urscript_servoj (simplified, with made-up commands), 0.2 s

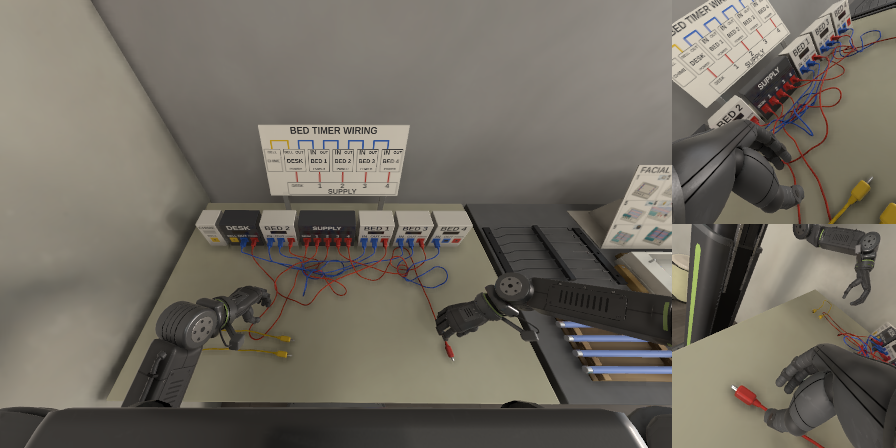R joints 67 76 -118 103 124 -44 -98, 281 -311 56, -14 -1 -99, -12 99 1, 27, tips 12 20 105, 18 59 106, 3 59 105, -11 59 102, -23 61 92. L joints -28 20 2 137 30 -71 -3, 322 190 120, -4 -13 -99, -94 34 0, 28, tips 13 -19 104, 17 -60 105, 3 -59 105, -11 -60 102, -23 -62 91. Torso joints 838. Base. Head 0 50. Camera 129 -1 704, 64 0 -77, 0 -100 0
right: servoj([1.1754, 1.3184, -2.0558, 1.7901, 2.1650, -0.7654, -1.7133])
right: rq_move(171)
right: set_thumb([0.012, 0.020, 0.105])
right: set_index([0.018, 0.059, 0.106])
right: set_middle([0.003, 0.059, 0.105])
right: set_ring([-0.011, 0.059, 0.102])
right: set_little([-0.023, 0.061, 0.092])
left: servoj([-0.4858, 0.3512, 0.0409, 2.3997, 0.5285, -1.2437, -0.0584])
left: rq_move(168)
left: set_thumb([0.013, -0.019, 0.104])
left: set_index([0.017, -0.060, 0.105])
left: set_middle([0.003, -0.059, 0.105])
left: set_ring([-0.011, -0.060, 0.102])
left: set_little([-0.023, -0.062, 0.091])
set_torso([0.838])
set_base([0.000, 0.000, 0.0000])
set_head([0.0010, 0.8782])

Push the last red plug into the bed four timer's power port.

right: servoj([1.1718, 1.3143, -2.0549, 1.7829, 2.1683, -0.7712, -1.7244])
right: set_thumb([0.013, 0.019, 0.104])
right: set_index([0.017, 0.059, 0.105])
right: set_middle([0.003, 0.060, 0.105])
right: set_ring([-0.010, 0.059, 0.102])
right: set_little([-0.024, 0.061, 0.092])
set_base([0.000, 0.000, -0.0003])
set_head([0.0000, 0.8783])
